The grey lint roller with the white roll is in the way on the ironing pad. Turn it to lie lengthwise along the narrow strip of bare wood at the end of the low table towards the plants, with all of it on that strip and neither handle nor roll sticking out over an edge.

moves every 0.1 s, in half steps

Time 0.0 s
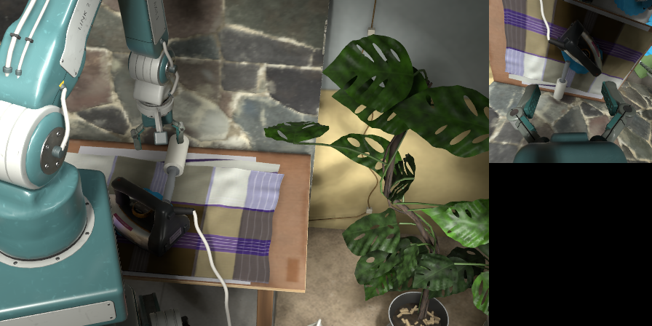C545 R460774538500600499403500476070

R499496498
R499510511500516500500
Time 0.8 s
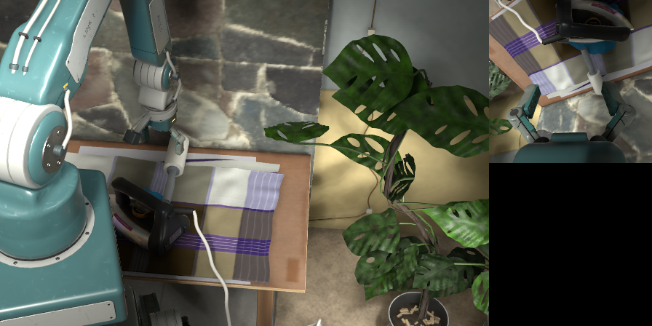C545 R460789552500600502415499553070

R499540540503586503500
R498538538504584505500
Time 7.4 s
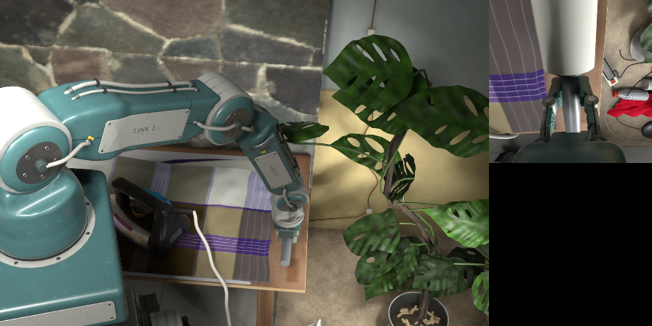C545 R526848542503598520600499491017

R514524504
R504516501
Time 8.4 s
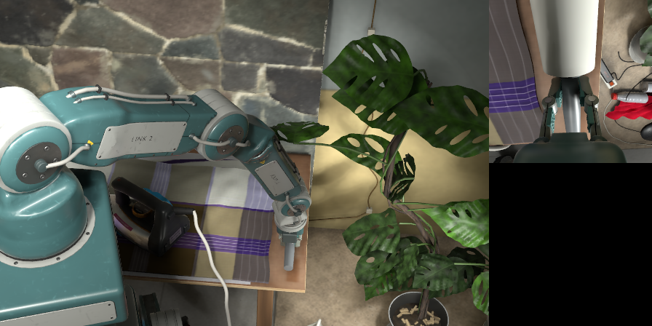C545 R528852542504598520600498491017

hold
hold
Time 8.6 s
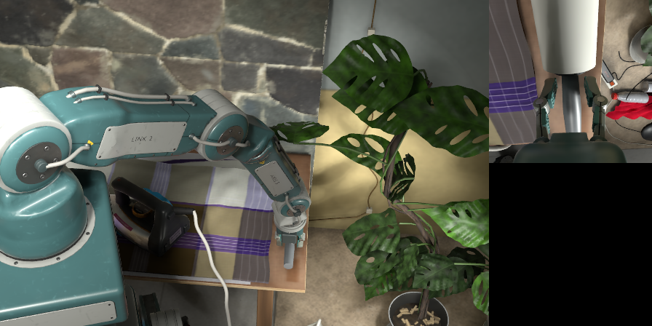C545 R528852542504598520600498491040

hold
R499488496
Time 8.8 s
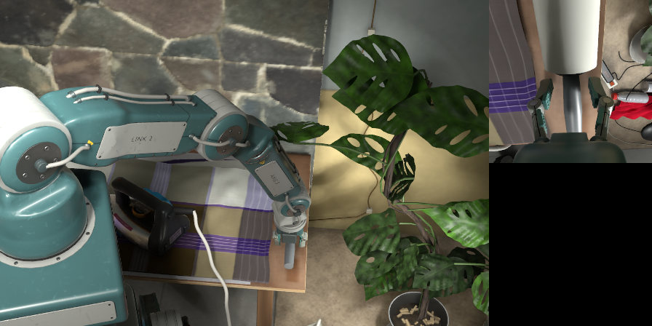C545 R527852542504598520600498491042

R499464490
R496440478500500500528
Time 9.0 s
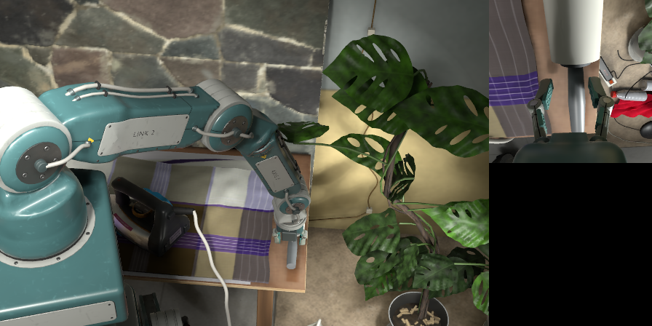C545 R527848541504598521600497491042

R490424465
R487422454
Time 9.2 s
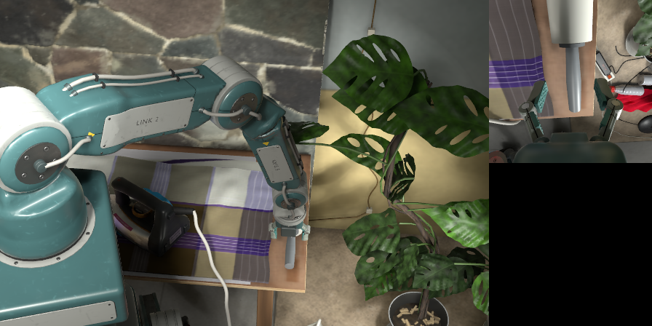C545 R527842538504598521600498491055

R483428449
R483440447
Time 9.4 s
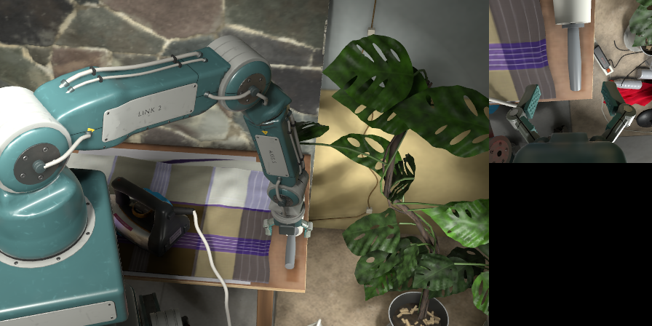C545 R525833532504598521600498491070

R484452451
R485466461
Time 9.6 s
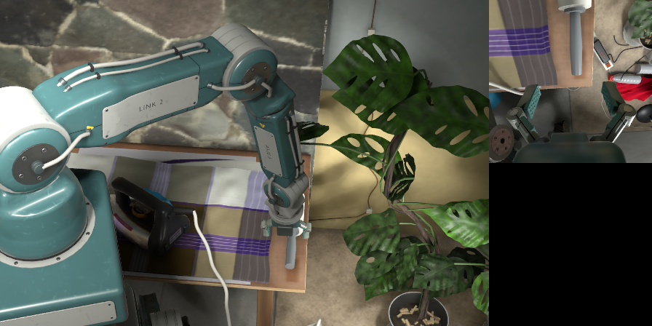C545 R524828527504598521600498491070

R490482478
hold
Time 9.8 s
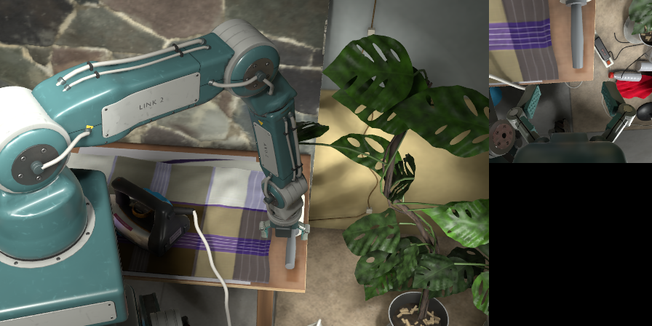C545 R523827525504598521600498491070

R497496497
hold
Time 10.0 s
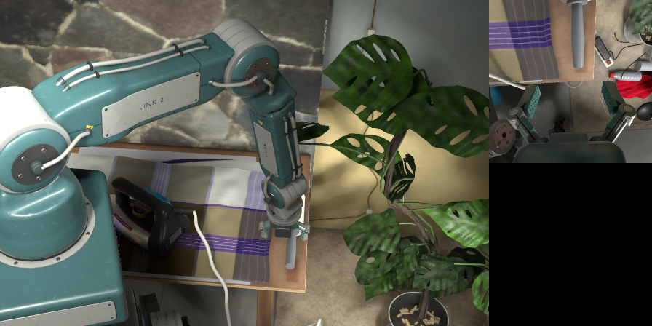C545 R523827525504598521600498491070

hold
hold
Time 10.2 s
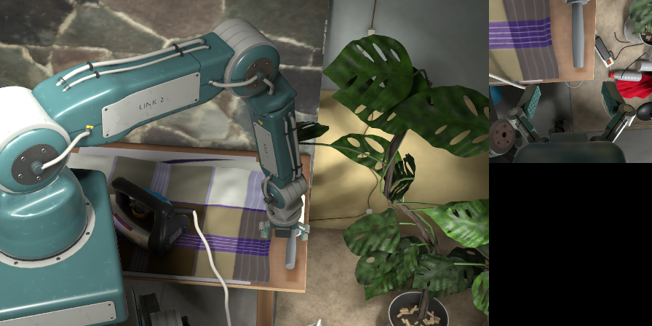C545 R523827525504598521600498491070

hold
hold
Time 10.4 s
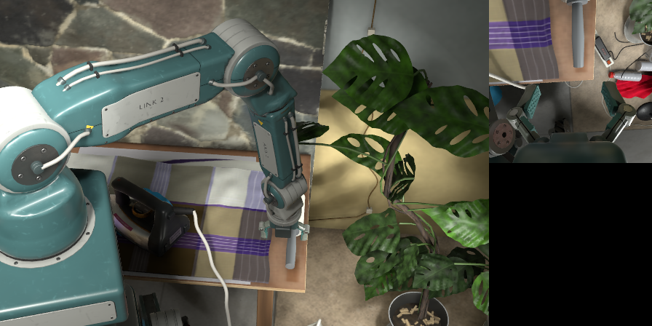C545 R523827525504598521600498491070

hold
hold
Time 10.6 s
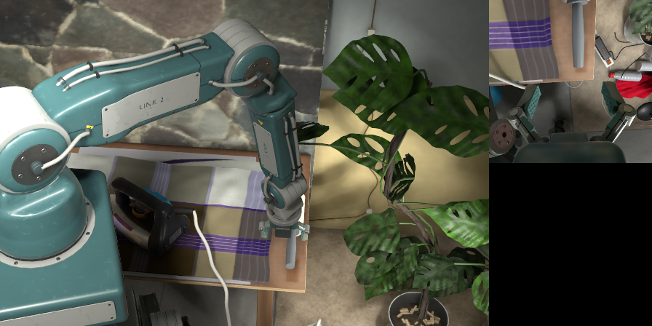C545 R523827525504598521600498491070

hold
hold
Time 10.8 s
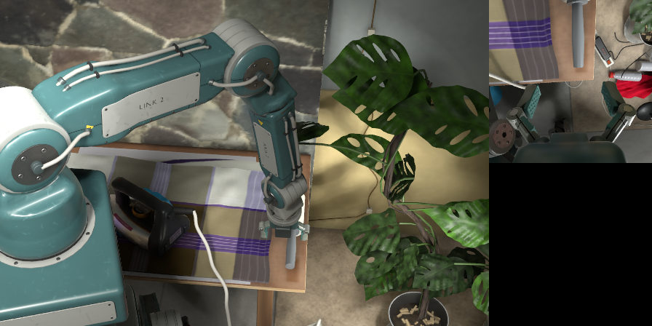C545 R523827525504598521600498491070

done
